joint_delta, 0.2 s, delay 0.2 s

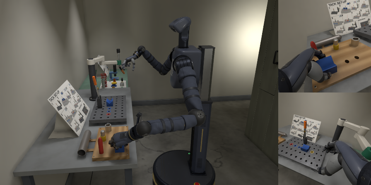R joints 22 49 8 123 75 -84 30, 479 -264 1086, 5 48 -87, 98 15 14, 62, tips 15 8 124, 24 85 125, 6 85 125, -10 40 66, -21 39 60. L joints -16 46 32 86 86 -59 -20, 442 531 850, 19 -43 -88, -98 -13 -14, 44, tips 16 -16 124, 24 -76 125, 6 -75 125, -10 -40 63, -21 -39 57. Torso joints 709. Base. Camera 247 1463 1495, 8 -94 -34, -100 -7 -3

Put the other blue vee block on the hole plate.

R500500500500500500500501t500499500i500500500m500500500r500500501l500500499 L499501502502500500502485t503461487i498522494m499521493r500500496l500499496 B500500500
